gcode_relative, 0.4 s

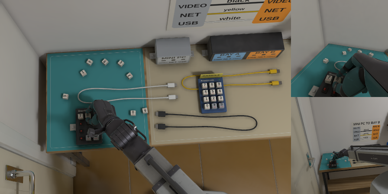R 677 297 40, 16 56 -81, 95 -30 -1, 0, tips 15 35 122, 16 63 122, 7 33 76, -8 30 69, -17 31 61. Base. Camera 322 224 1340, 26 -10 -96, -34 -94 1

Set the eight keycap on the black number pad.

G91 G1 X0.4 Y-0.3 Z-2.5
M100 (thumb) -1.1 -7.9 2.0
M100 (index) -0.7 6.0 1.0
M100 (ring) -0.7 -0.2 1.2
M100 (little) 0.0 -0.4 0.0
